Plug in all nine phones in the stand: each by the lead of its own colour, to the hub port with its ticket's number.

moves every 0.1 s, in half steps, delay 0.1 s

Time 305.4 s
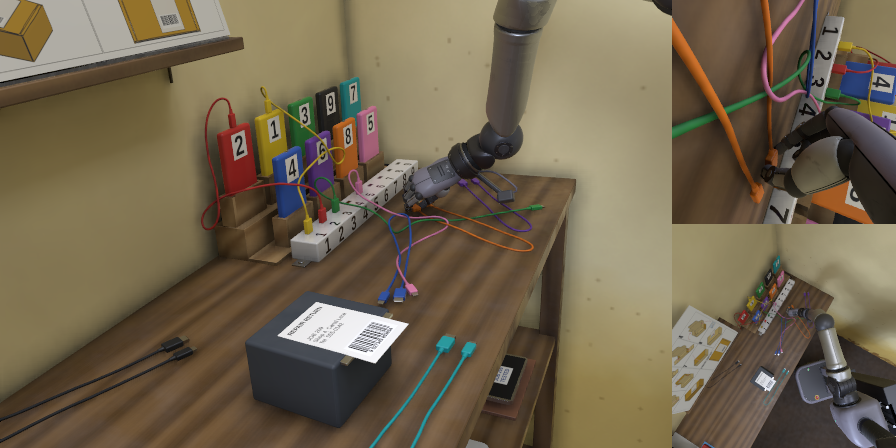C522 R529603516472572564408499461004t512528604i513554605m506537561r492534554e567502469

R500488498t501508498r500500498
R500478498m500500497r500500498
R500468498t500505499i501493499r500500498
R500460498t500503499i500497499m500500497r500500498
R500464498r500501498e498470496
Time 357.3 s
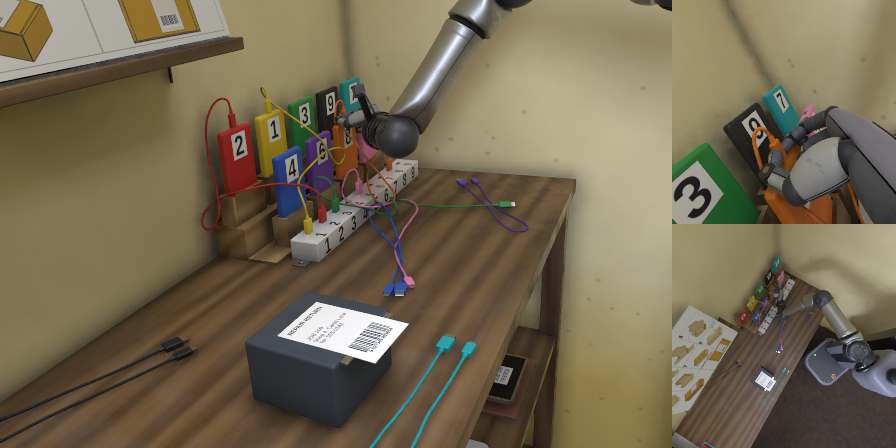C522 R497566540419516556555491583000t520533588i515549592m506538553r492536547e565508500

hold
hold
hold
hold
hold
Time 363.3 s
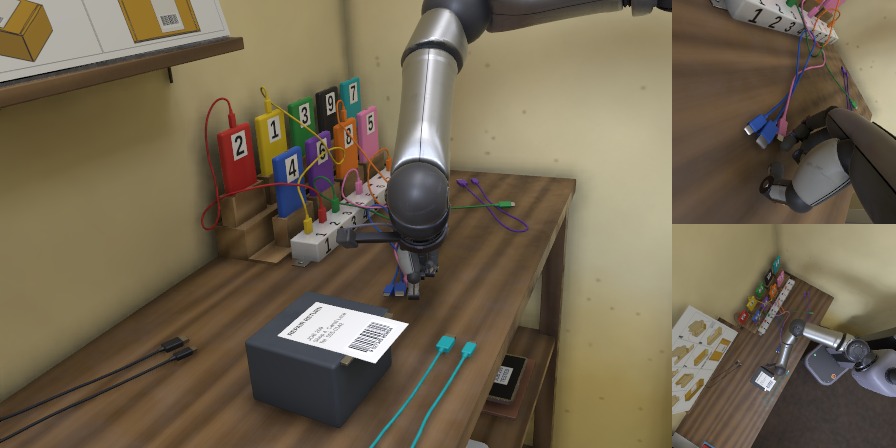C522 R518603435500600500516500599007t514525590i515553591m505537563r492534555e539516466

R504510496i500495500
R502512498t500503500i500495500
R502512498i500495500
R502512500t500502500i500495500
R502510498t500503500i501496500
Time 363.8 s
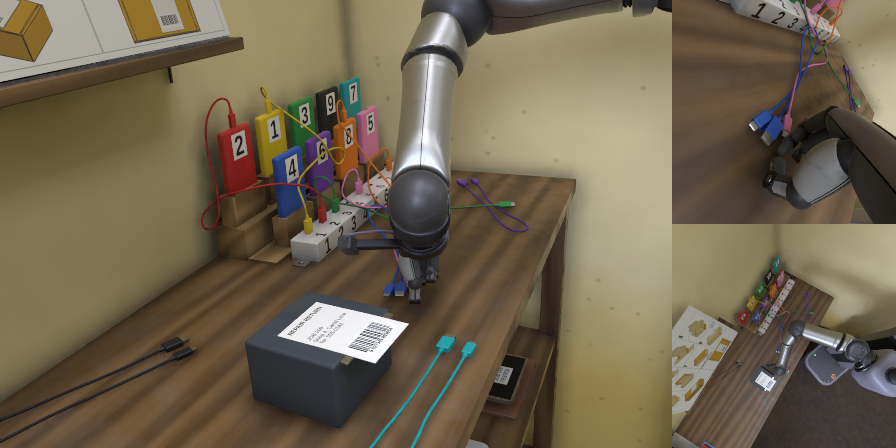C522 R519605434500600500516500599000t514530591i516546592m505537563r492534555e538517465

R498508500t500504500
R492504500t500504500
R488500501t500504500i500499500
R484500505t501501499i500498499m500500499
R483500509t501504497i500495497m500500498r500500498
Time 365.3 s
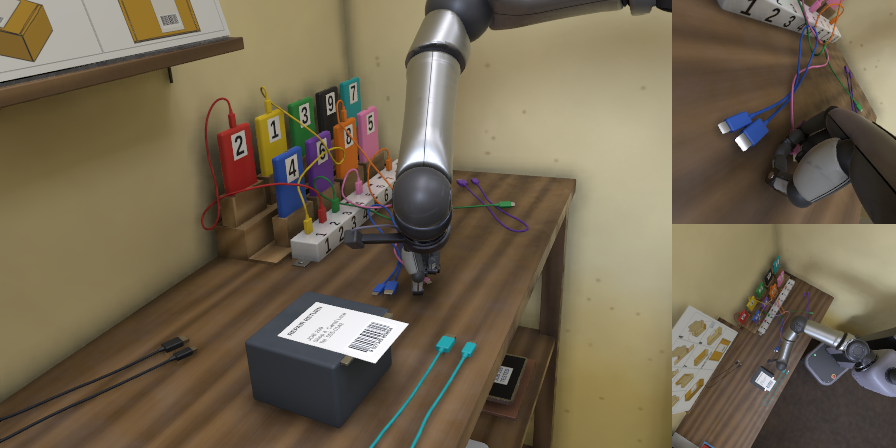C522 R520606442500600500515500599000t514533590i516542591m506537555r492534550e540516470

R540500502m500501498r500501499
R536498502t501507496i500494496r499501499
R526496501
R514490501r500501499
R502480498
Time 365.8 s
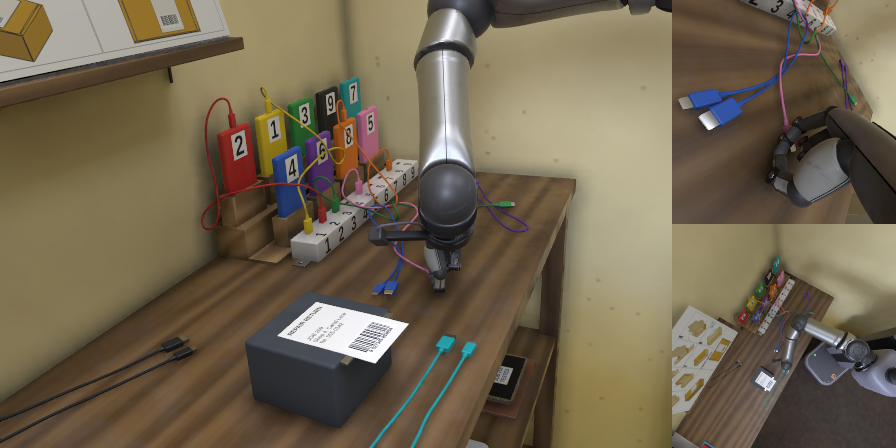C522 R528606442500600500515500599000t514534590i518541591m506538553r491536548e541516472

R496470496t501506497
R492464496
R490462495
R492470496
R496482496t501504498i499497498m500500499r500501499
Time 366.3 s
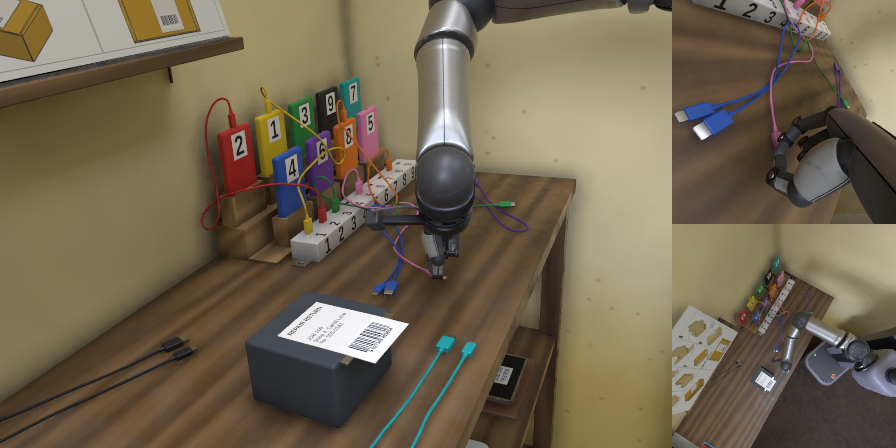C522 R527600442500600500516500599000t514534590i518541591m506538553r492536547e542514474

Rt501502499i499499499m500499501r499500500
Rm500499502r500499502
Rt501501499i500499499m500499503r500498503
Rm500500503r500499503
R502482500t500500499i500500499
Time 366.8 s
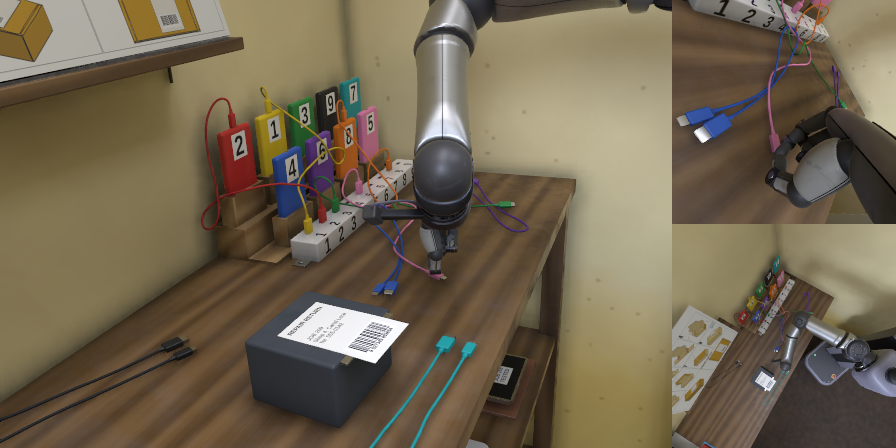C522 R526599442500600500516500599000t514533590i517542591m506537555r492535549e542513475

R502452498t500497500i500505500m500500504r500499503
R502420498t500492500i499511501m500500505r500499504
R502394498t500491501i499512501m500500505r500499504
R502388500i498508501m500500504r500500503
R502392498t500497500i499503500r500500502
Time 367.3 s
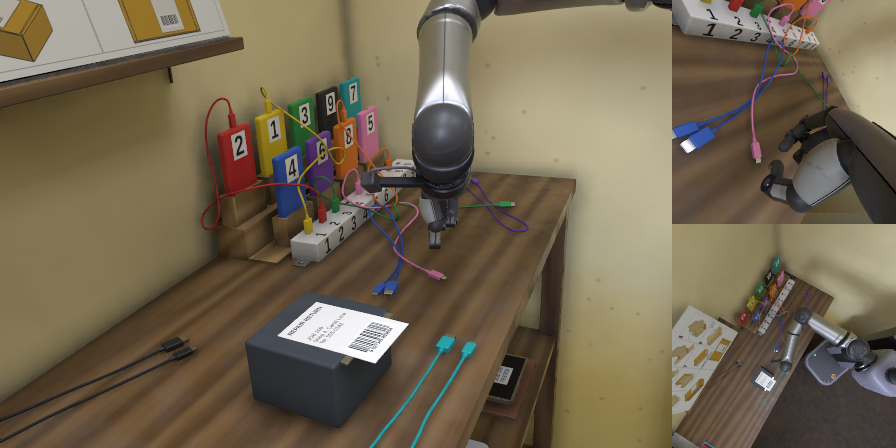C522 R526586441500600500516500599007t514526590i516553592m506537561r491534554e545510479

R502416498
R500448498t500501500i500499500
hold
hold
R502498500
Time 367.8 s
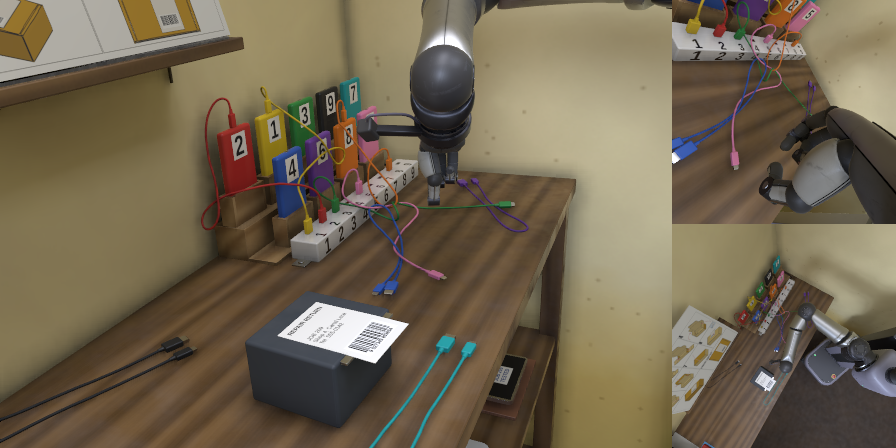C522 R526573441500600500516500599008t514525590i515554592m506537563r491534555e548508483

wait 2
B501501495
B503502486
B505503476
B507504466
B508505456
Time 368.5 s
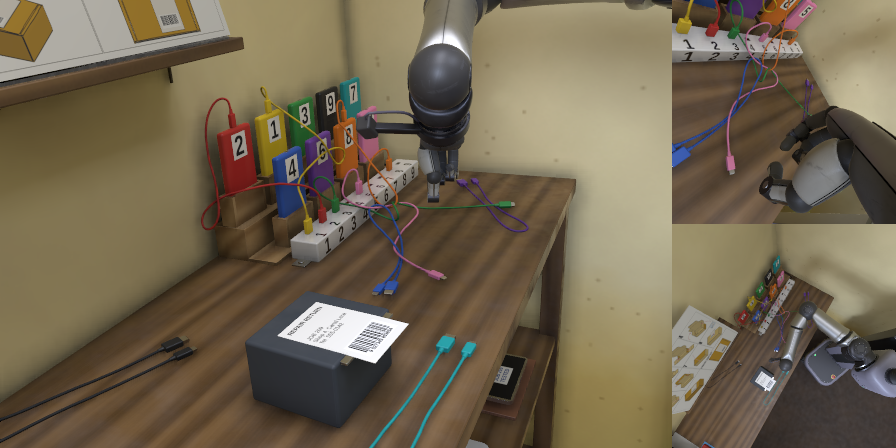C522 R527573445500600500519500598008t514525591i515554592m506537563r491534555e550508486

B510506447
B512506440
B513507433
B514508427
B515509421
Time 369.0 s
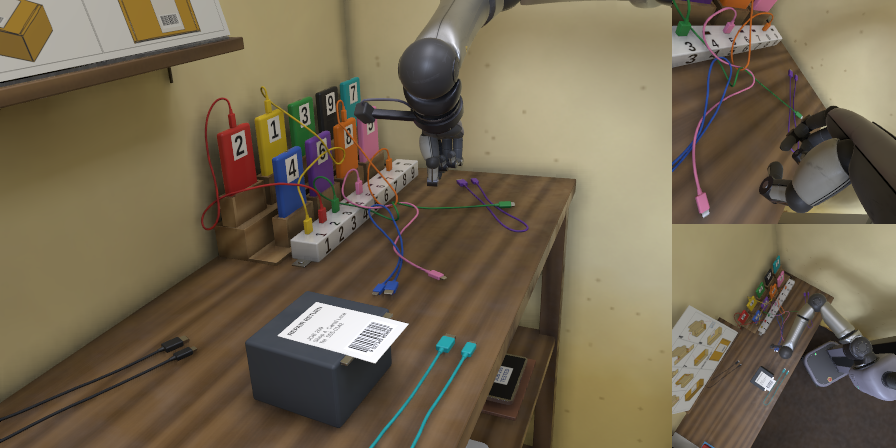C522 R531573461500600500538500593008t514525591i515554592m506537563r491534555e561508497

B516509418
B517509416
B517509415
B517509414
B516508416
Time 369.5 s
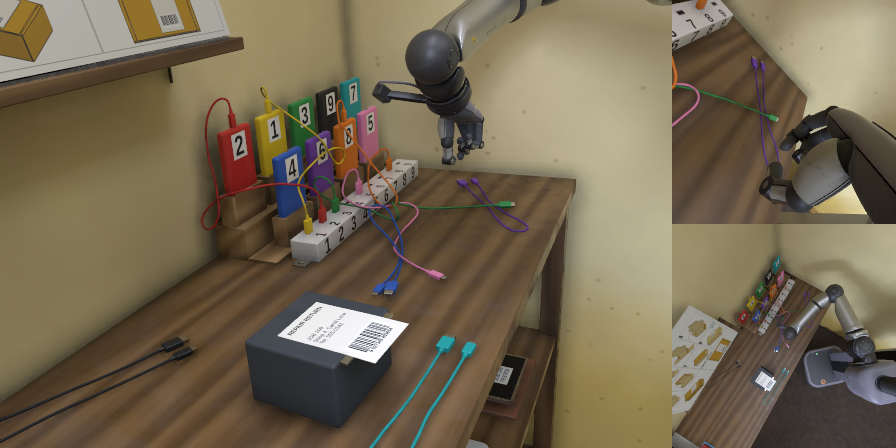C522 R543573483500600500563500578008t514525591i515554592m506537563r491534555e582508509

B516508419
B515508423
B514508428
B513507435
B511506443
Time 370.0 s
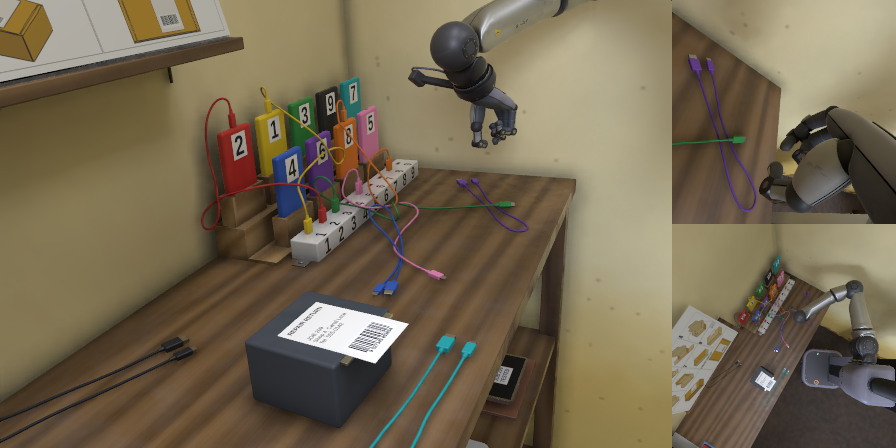C522 R560573501500600500582500557008t514525591i515554592m506537563r491534555e605508515

B509506451
B507505459
B506504469
B504502479
B502501490
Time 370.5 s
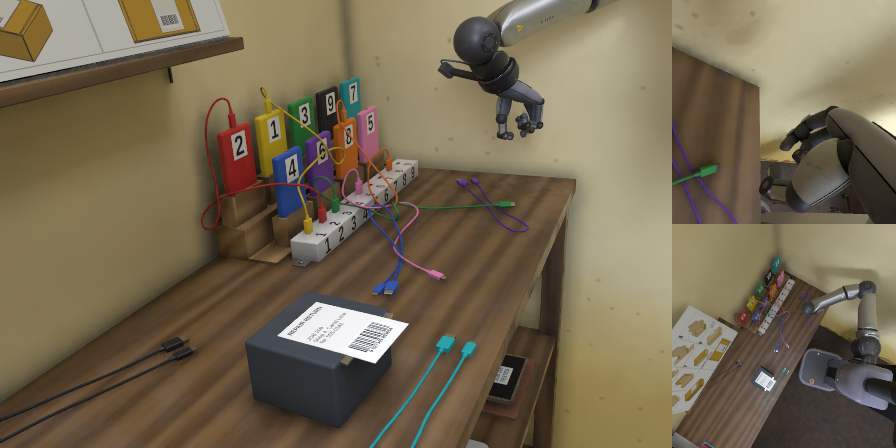C522 R572573509500600500591500543008t514525591i515554592m506537563r491534555e619508515

hold
hold
hold
R481506473500498500500
R461512448500494500500
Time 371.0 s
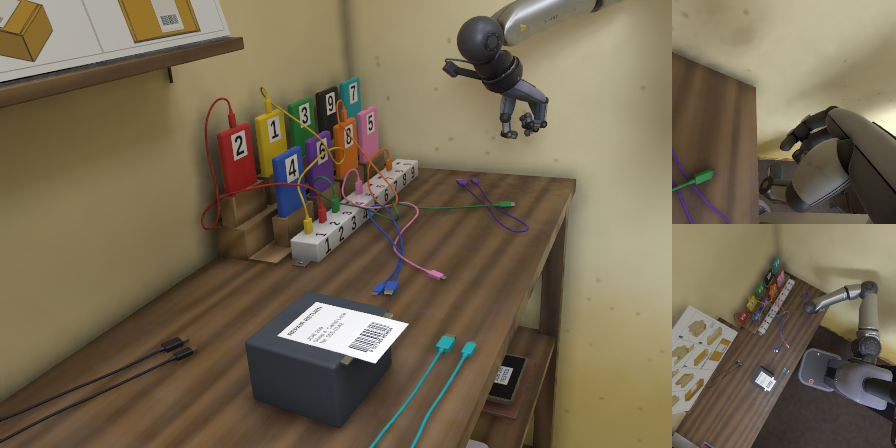C522 R574573509500600500591500541008t514525591i515554592m506537563r491534555e621508514

R438518421500490500500
R425520406500488500500
R418518395500488500500
R416516391500486500500e363488471
R416514389500484500500
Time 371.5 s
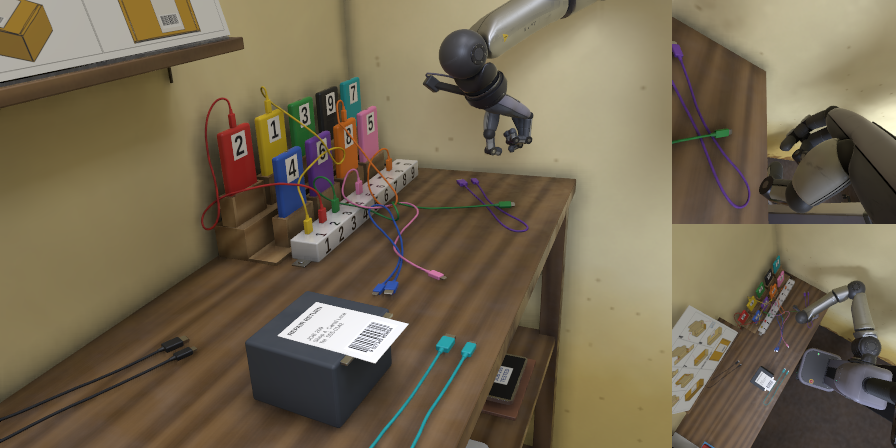C522 R562577495501600500588499547008t514525591i515554592m506537563r491534555e603508513

R416512391500484502500
R416512391500484502500
R416514391498484502500e378488425
R418522391498484500500
R420530394498484500500
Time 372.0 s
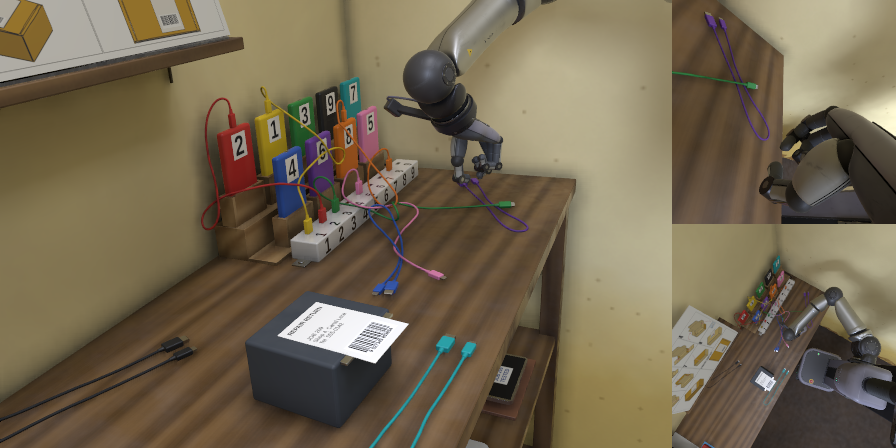C522 R545580473500600501583499556008t514525591i515554592m506537563r491534555e576507502

R423544400500486500500
R431556408500486502500
R446570429500490502500
R463578450500492502500
R482576471
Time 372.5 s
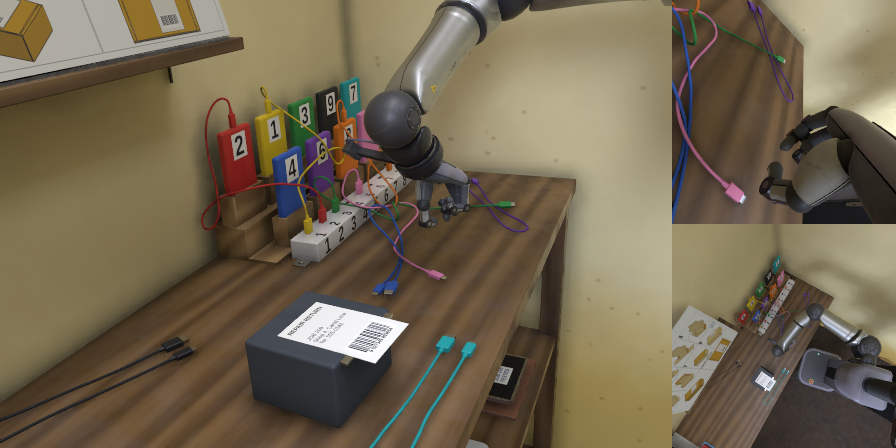C522 R530589454501600501577499564008t514525591i515554592m506537563r491534555e557511483

R493564488500496502500
R498542496
hold
hold
hold
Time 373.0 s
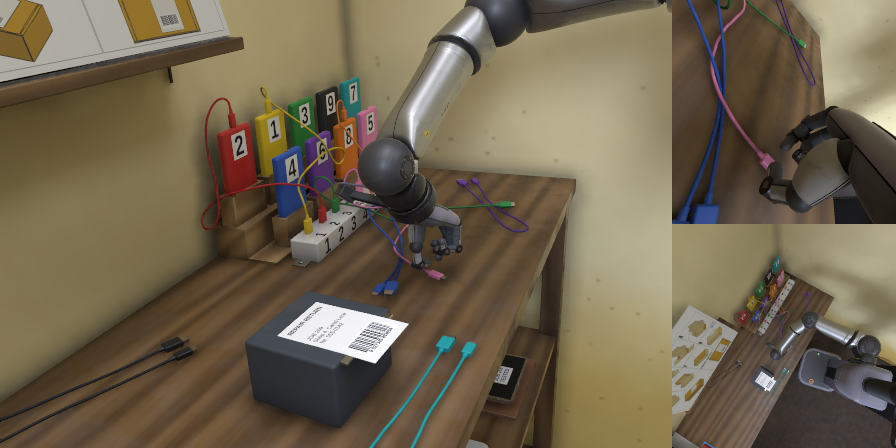C522 R527601450500600500575500566008t514525591i515554592m506537563r491534555e554519476

R502498498
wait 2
R502510500
R504522500500502500500
R504528500
R502524498
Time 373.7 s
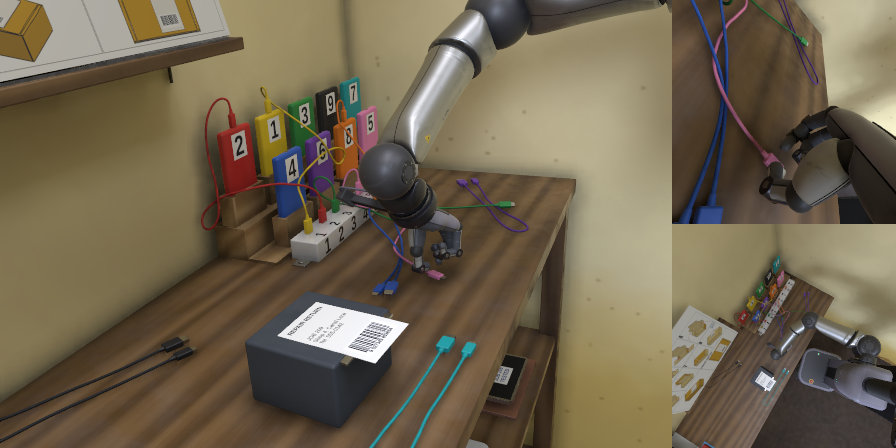C522 R527603451500600500576500566008t514525591i515554592m506537563r491534555e554519476

R500518498
R502512498
hold
hold
hold
Rt500504500i500496501
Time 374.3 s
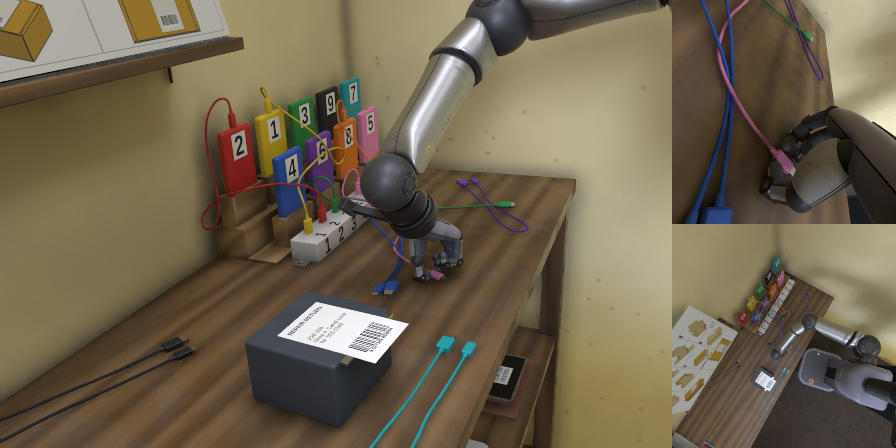C522 R527606451500600500576500565007t514525590i515553591m506537563r491534555e554521475

hold
Ri500496500
Rt501500500i500495500
Rt500499499i500499499m500500499
Rt501501498i501497498m500500497r500500498
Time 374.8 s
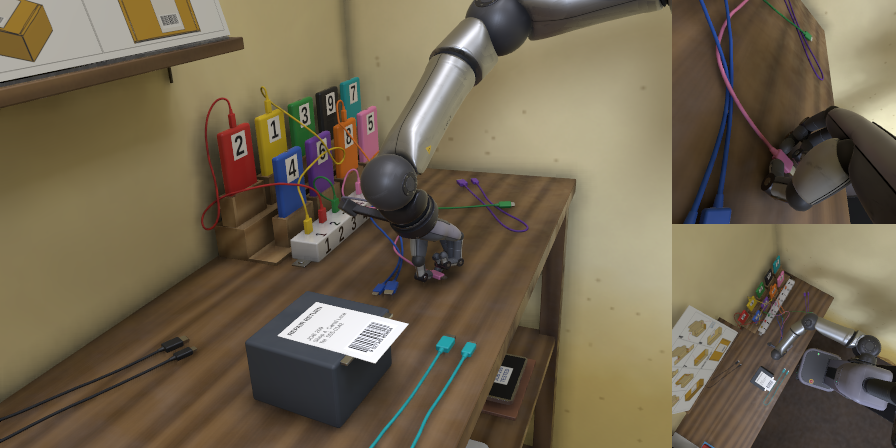C522 R528606451500600500576500565003t514527591i515549591m506537563r491534555e554521475

R500500498i500498499
R500492498t500504499i500497500m500500497r500500497
R500484498m500500497
R500476500r500500498
R500468498i501496498m500500497r500500498
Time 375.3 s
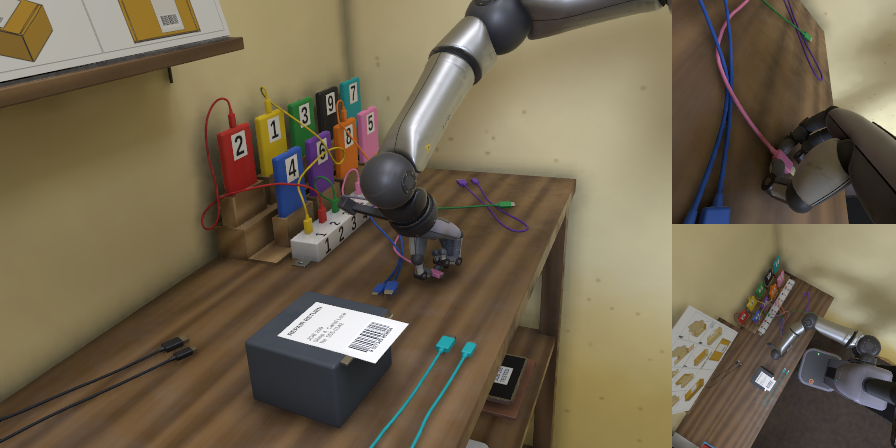C522 R527605450500600500576500565002t514528590i515549592m506537558r491534552e554521475

R500462498t501504499r500500498
R500466498m500500497r500500498
hold
R502488500
Rr500501499
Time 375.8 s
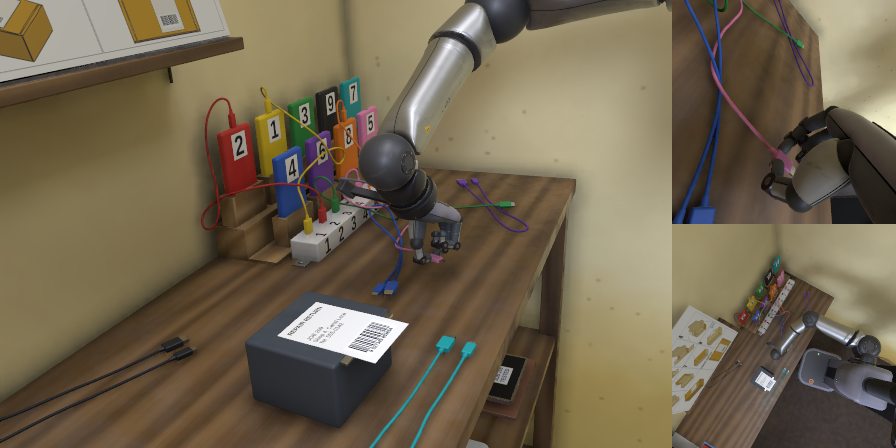C522 R527600451500600500576500565002t515528590i516549591m506537554r491534550e555517477

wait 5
R502500498
hold
hold
R496466500502500502500t501507497i501493496
R490432503504498504500t501512494i502489493e503468516
R473400511511496511500t502514493i503487492r500501499e503444518
